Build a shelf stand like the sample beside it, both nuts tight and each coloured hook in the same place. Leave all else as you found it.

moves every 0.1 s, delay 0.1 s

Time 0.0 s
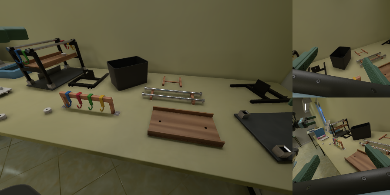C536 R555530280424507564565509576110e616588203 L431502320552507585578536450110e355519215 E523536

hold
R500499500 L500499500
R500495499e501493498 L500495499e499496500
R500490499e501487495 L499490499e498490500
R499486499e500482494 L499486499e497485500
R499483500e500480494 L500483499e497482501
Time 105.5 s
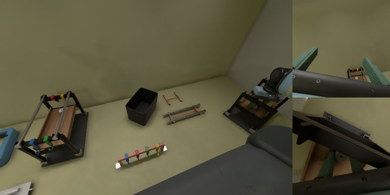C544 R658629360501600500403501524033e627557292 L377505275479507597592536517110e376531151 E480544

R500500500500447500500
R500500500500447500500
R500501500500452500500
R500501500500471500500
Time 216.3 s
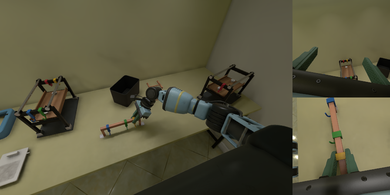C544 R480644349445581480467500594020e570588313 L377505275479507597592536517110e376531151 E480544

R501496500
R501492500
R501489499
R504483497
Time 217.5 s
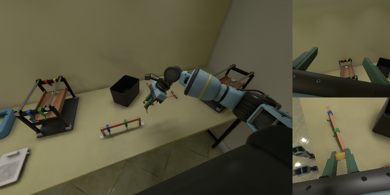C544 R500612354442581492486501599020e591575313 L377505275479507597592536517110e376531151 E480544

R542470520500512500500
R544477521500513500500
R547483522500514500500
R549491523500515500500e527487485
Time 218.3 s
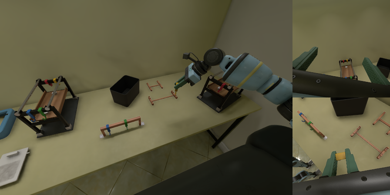C544 R543598373444581517529500596020e616563302 L377505275479507597592536517110e376531151 E480544

R552500524501516500500
R553500523501516499500
R553500523500516499500
R552499523500515500500
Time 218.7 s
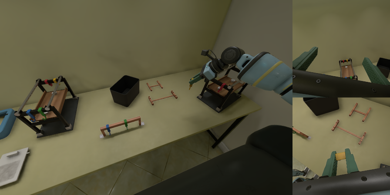C544 R566598383450581530552500586020e622560296 L377505275479507597592536517110e376531151 E480544

R550500523500515500500
R549500522500515499500e502494499
R548500522500514499500
R546500520501513500500
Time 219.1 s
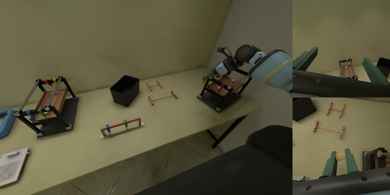C544 R592597394459581541571500570020e624558295 L377505275479507597592536517110e376531151 E480544

R542503519501513500500
R536506516501511499500
R529509513500508499500
R520511509500506500500
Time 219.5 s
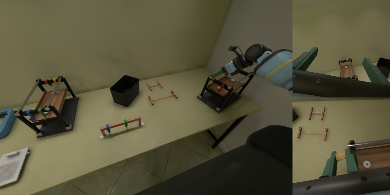C544 R608600401467581548582499558020e621559298 L377505275479507597592536517110e376531151 E480544

R512512505501504500500
R505510502
R501507500
R500504500
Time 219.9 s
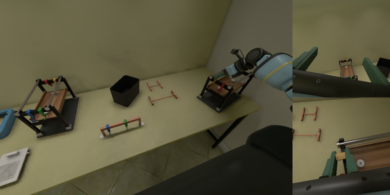C544 R611604402469581550584499555020e620560298 L377505275479507597592536517110e376531151 E480544

hold
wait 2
R500500500
R501502500499500500500
R502504500
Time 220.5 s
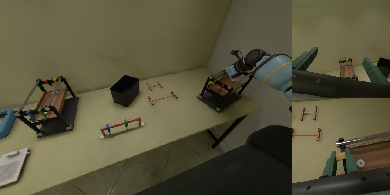C544 R611605402469581550584499555020e620560298 L377505275479507597592536517110e376531151 E480544

R503504500499500500500
R503504501
R502504501
R502505500
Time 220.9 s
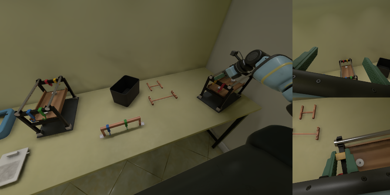C544 R613607403468582549584500555020e619561300 L377505275479507597592536517110e376531151 E480544

R501506500
R500506500
R500506500
R500505500
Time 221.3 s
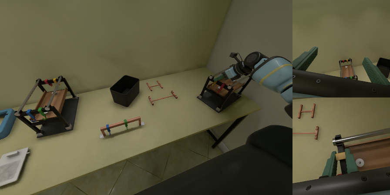C544 R613609402469582549584500555020e619562300 L377505275479507597592536517110e376531151 E480544

R500505500
R500505500
R501506500
R501507500
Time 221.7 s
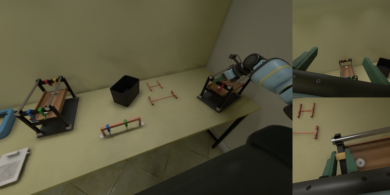C544 R613611403468581549584500555020e618562300 L377505275479507597592536517110e376531151 E480544

R500507500
R500507500
R501507500
R501507500499500500500
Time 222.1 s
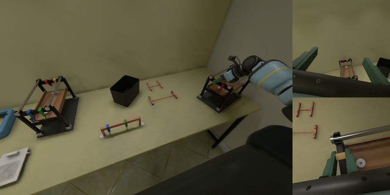C544 R613613402468581549584500555020e618563300 L377505275479507597592536517110e376531151 E480544

R500508500
R500510500
R500513500
R501515500
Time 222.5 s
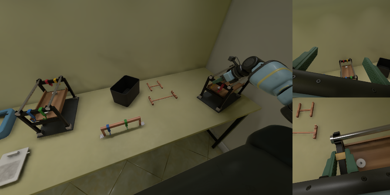C544 R613614403468581549584500555020e618564301 L377506275479507597592536517110e376531151 E480544

R501517500
R501519500
R500521500
R501523500
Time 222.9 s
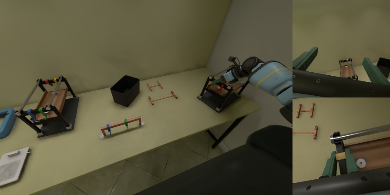C544 R613614404468580550584500554020e618564301 L377506275479507597592536517110e376531152 E480544

R501524500
R501526500
R502504503500500500500 L503500505
hold
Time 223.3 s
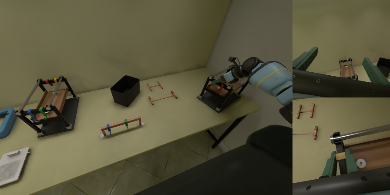C544 R614614404467580551584500554020e618565301 L377506275479507597592536517110e376531152 E480544

hold
hold
hold
hold
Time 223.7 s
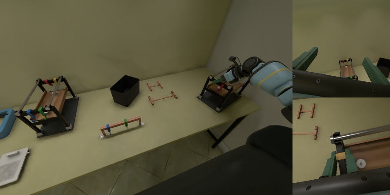C544 R613613403467580550584500555020e618564300 L377506275479507597592536517110e376531151 E480544

R502504503500500500522
R502502503
R502500503
R500497500
R501494497
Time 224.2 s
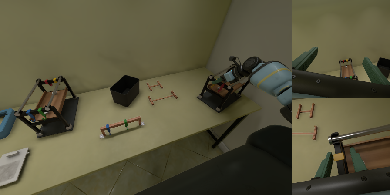C544 R613614403467580550584500555042e617564300 L377506275479507597592536517110e376531151 E480544

R503491495
R504487494499500500500
R503482492
R499478491500499499500
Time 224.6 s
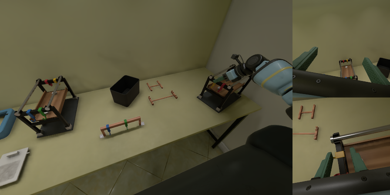C544 R615609402467580550584500555042e620562298 L377506275479507597592536517110e376531151 E480544

R491478492500498498500
R481481493499496497500
R469486495499494496500
R460491497499492495504
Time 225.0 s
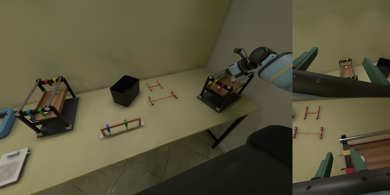C544 R610600398468581549582498557042e624559295 L377506275479507597592536517110e376531151 E480544

R450496497498491494500
R445499497498490494500e487501514
R442501498498489494500
R443501498499489494500
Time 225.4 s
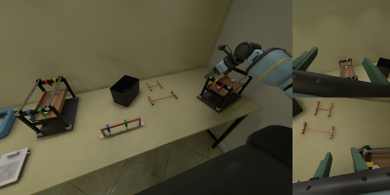C544 R589597397469585542573493568046e620559299 L377506275479507597592536517110e376531151 E480544

R442502497499489494500
R442501496498489494500
R442501495498489494500
R443501494498489494500e470500520
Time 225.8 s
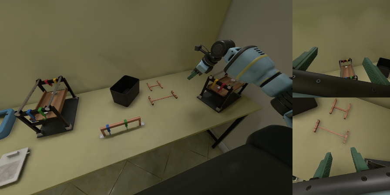C544 R564598396470589535560488579046e610561307 L377506275479507597592536517110e375531151 E480544

R444501492498489494500e469498519
R445501490498489495500e467499517
R445501487498488495500e467500515
R446501484498488495500e467500514
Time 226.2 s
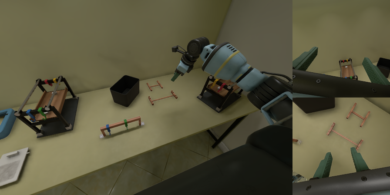C544 R535599392473593526542486590046e592561317 L377506275479507597592536517110e376531151 E480544

R447501481497488496500e467500512
R448500479497488496500e467499510
R450501476498488496500e468499508
R451503473498488496500
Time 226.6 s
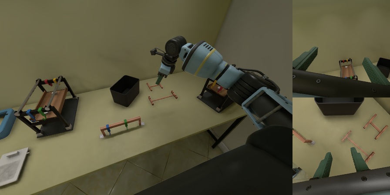C544 R512599384476595518524488596046e578561322 L377506275479507597592536517110e376531151 E480544

R454504472498489497500
R456510471497489497500
R459513472497490497500 L500500500
R461516473498490498500
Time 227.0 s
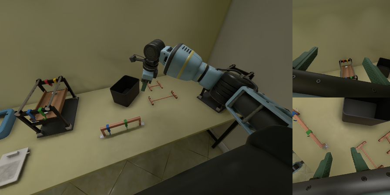C544 R494601373478597511508490599046e568562323 L377506275479507597592536517110e376531151 E480544

R464520473498490498500e475506498
R466523473498491498500e475507497
R466523473498491498500e473509496
R465524473497491498500e471510494
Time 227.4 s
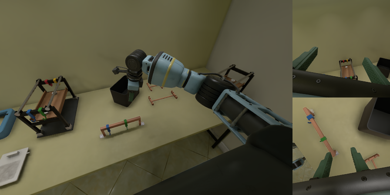C544 R477609361480598505493493600046e555565322 L377506275479507597592536517110e376531151 E480544

R465522474497491499500e470509492
R466522474498491499500e470509490
R468522475498492499500e470508489
R470521477498492499500e471507489
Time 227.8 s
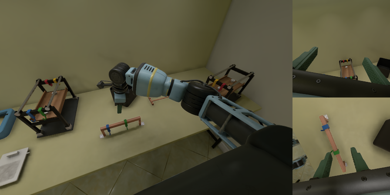C544 R462620350482598499479498598046e542569319 L377506275479507597592536517110e376531151 E480544

R474517480498493500500
R480513484499495500500
R486508490500497500500
R492506494499498500500
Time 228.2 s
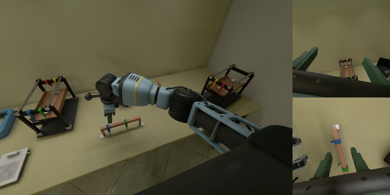C544 R450627341484598494469501595046e531572315 L377506275479507597592536517110e376531151 E480544

R496503497
hold
hold
hold
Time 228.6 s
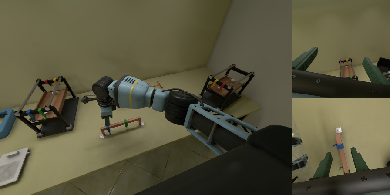C544 R448629339484598493467501594046e528572313 L377506275479507597592536517110e376531151 E480544

R500504500
R499508499
R498515498501500500500
R498519497
R498522497
